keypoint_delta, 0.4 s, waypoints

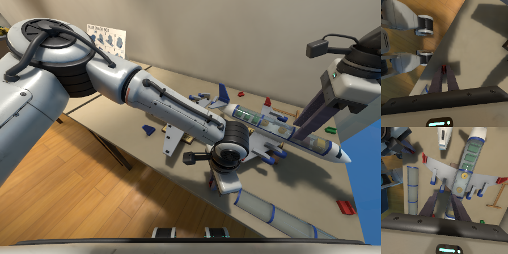R 312 276 235, 0 100 0, 49 0 87, 45. L 80 462 143, 0 100 0, -20 0 98, 13. Base. Head 0 49. Camera 476, 0 75 66, 100 0 0

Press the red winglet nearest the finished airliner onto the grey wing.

L494474503500500487498500513 B500500500 E500500
